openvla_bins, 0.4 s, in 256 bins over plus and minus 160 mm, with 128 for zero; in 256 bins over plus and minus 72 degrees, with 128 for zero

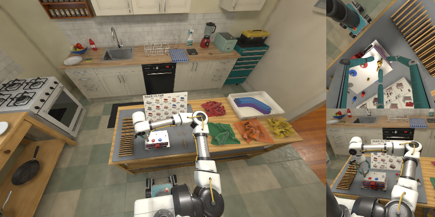R -138 239 905, 4 60 80, -44 -71 55, 44, tips 0 -29 199, 24 14 200, -25 14 200. Base. Camera 1001, 0 -61 -80

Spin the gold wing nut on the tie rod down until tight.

131 121 118 132 124 131 67 128 128 128 128 128 128 128 128 128 128 128 128
